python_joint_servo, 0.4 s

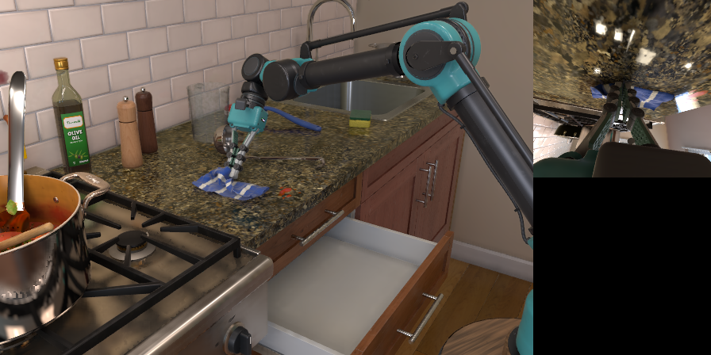R joints -11 45 106 33 101 74, 916 233 934, -29 49 -82, -86 -51 0, 2. Camera -126 761 1414, 79 -47 -39, -51 -86 0
arm.servo_j([-0.187, 0.785, 1.855, 0.582, 1.768, 1.286])
arm.gripper.move(0.002)

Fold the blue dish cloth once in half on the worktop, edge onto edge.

arm.servo_j([-0.193, 0.774, 1.849, 0.563, 1.753, 1.314])
arm.gripper.move(0.000)
